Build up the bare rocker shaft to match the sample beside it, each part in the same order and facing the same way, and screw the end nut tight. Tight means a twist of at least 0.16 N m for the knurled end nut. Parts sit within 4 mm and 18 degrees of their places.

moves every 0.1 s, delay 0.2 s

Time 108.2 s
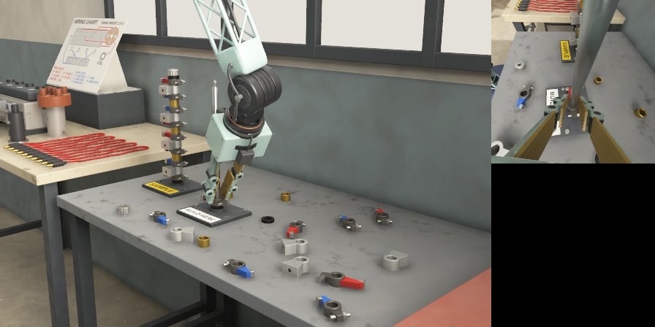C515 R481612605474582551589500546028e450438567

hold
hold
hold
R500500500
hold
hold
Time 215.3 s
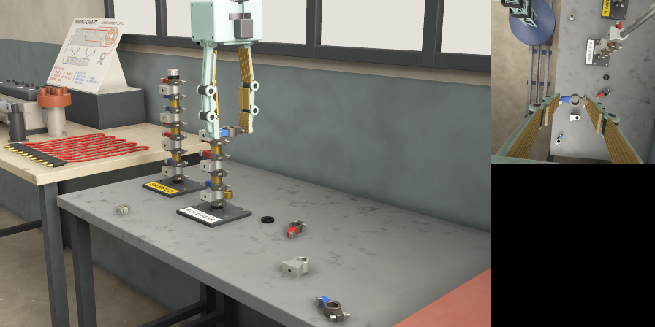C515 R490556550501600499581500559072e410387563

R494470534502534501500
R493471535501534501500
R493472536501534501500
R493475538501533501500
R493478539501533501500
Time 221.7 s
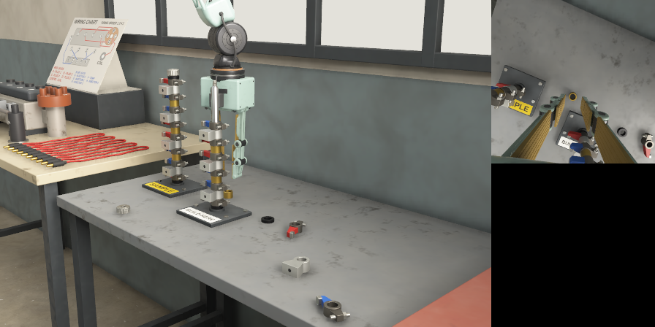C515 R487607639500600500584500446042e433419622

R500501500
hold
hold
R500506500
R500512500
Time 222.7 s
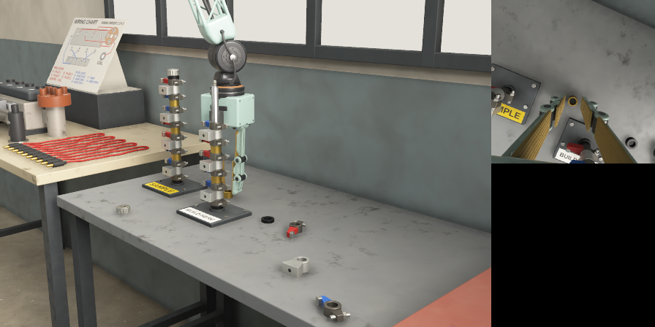C515 R486618639499600500584500446042e437426623

R500501500
hold
hold
R500500500500500500475
hold
hold
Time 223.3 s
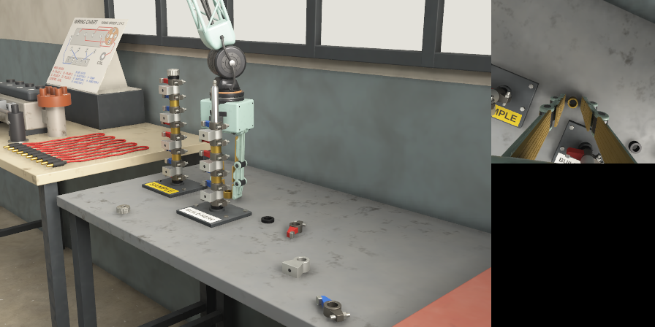C515 R486620639500600500584500446042e439428623

hold
hold
hold
R500499500500500500490
R500493500
R500485500
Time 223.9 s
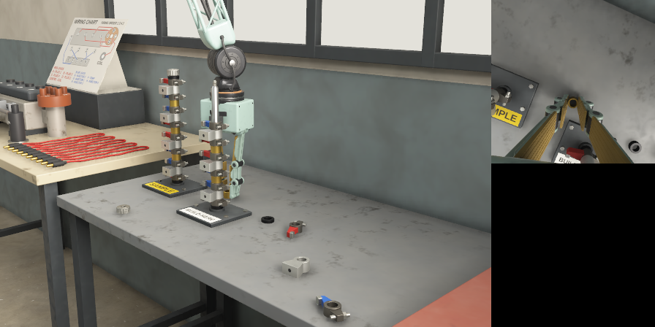C515 R486620639500600500584500446024e439428623

R500475500
R500466500
R499457500
R499449500
R501446500
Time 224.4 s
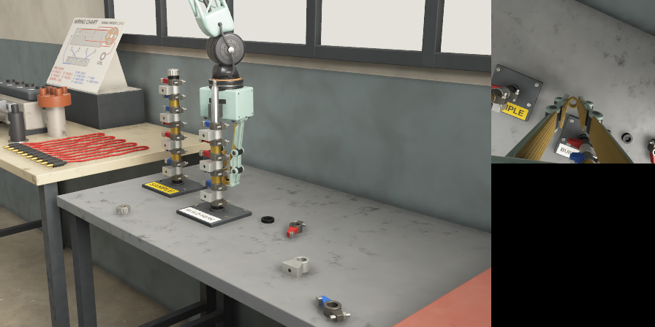C515 R487610639501600500584499446024e434420622

R501445500
R501446500
R500445499
R500445499
R500445498
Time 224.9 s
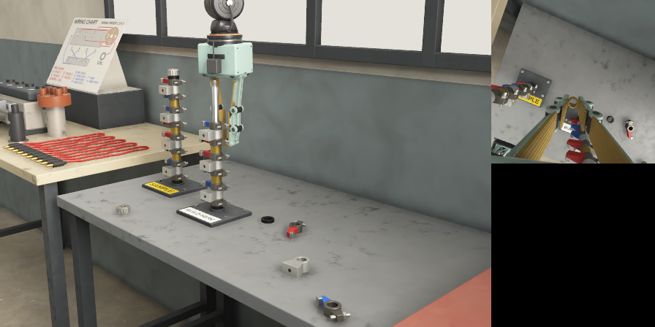C515 R486581639501600500584499446024e419400617

R500445496
R499446492
R498447488
R497449483
R496456473
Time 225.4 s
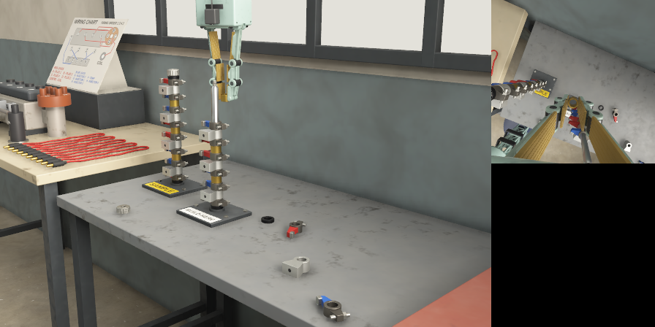C515 R486548636501600500584499446024e401381609

R494465463
R492479456
R492492455
R494505461
R495511470
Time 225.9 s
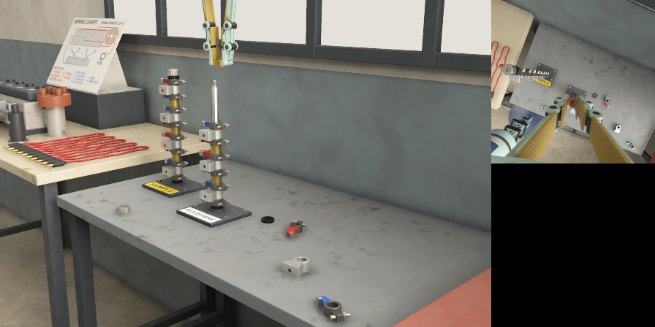C515 R483529621501600501584500446024e391373600

R497511481
R498508489
hold
R500501499
hold
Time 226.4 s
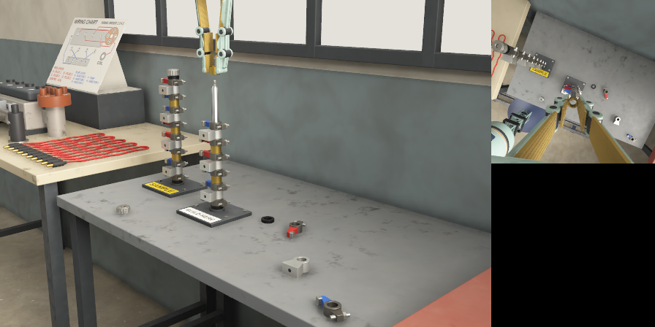C515 R480533607500600501584500446024e391372593

hold
R500504500
R500508500
R500511500
R500511500
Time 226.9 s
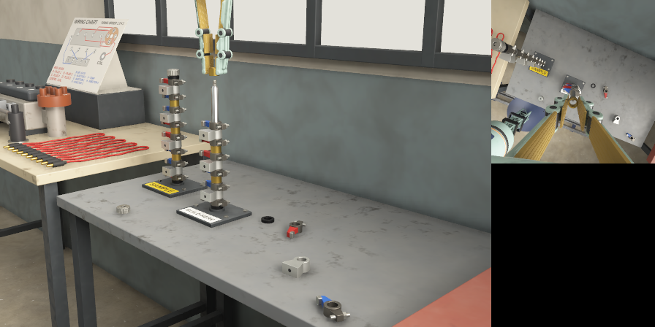C515 R480535606500600500584500446024e392373593

R500512500
R500513500
R500517500
R500522500
R500530500
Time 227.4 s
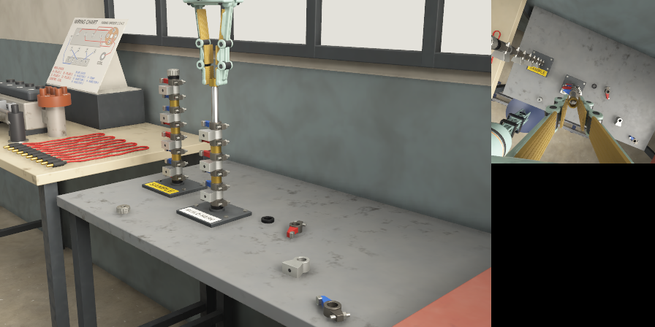C515 R480541606500600500584500446024e397376594

R500534500
R500531500
R500525500
R500516500
R500510500
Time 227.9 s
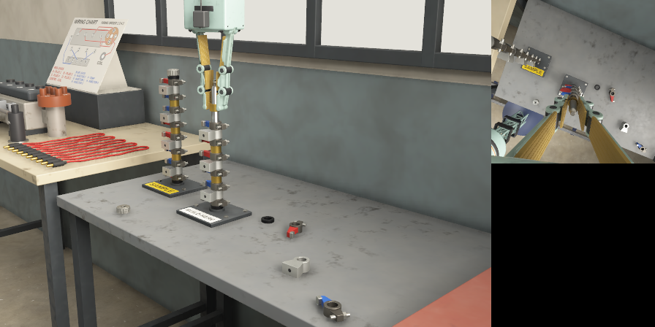C515 R481556606499600500584501446024e405382595

hold
hold
hold
R500500500500500500517
hold
hold
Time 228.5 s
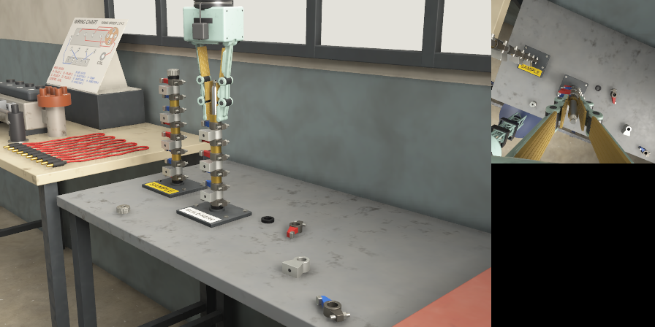C515 R480561606500600500584500446024e407384596

hold
hold
hold
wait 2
R500494499
R499488498
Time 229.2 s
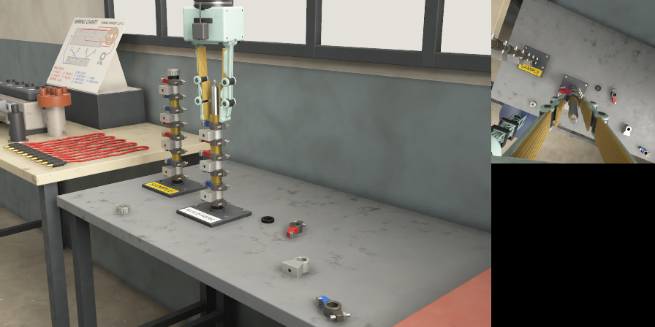C515 R480561606500600500584500446042e407384596

R496483494
R493482490
R488483480
R485487470500499500540
R491497459500496501540
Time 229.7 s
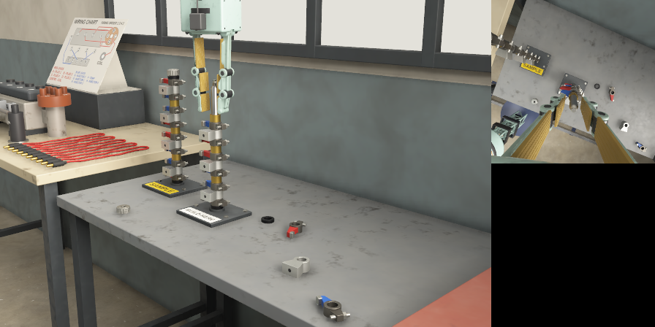C515 R478554603501600500584500446042e401379592

R502506453500491501540
R512514451499483501540
R517517452499476501527
R521517453498473500500
R522518453498471500500
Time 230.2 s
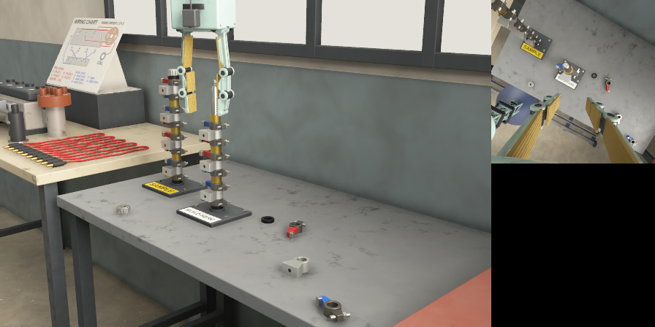C515 R478555580500600501593500463083e404381578

R523517455499471499500
R524518455499471499500
R523518455498471499500
R524518456498471498500
R525519455498471498500
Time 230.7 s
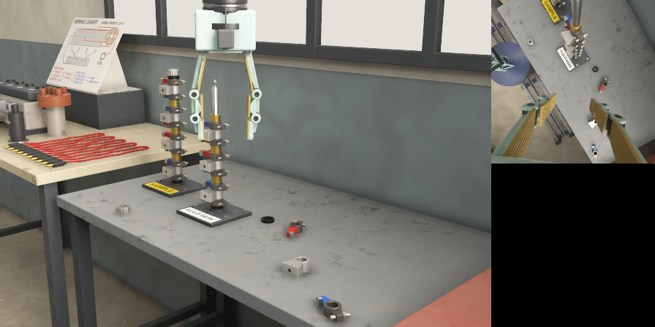C515 R490564555498600502599501517089e416392563

R524519455499470498500
R524520456499470498500
R525519456498471498500
R526520457498471498500
R525521457498471498500
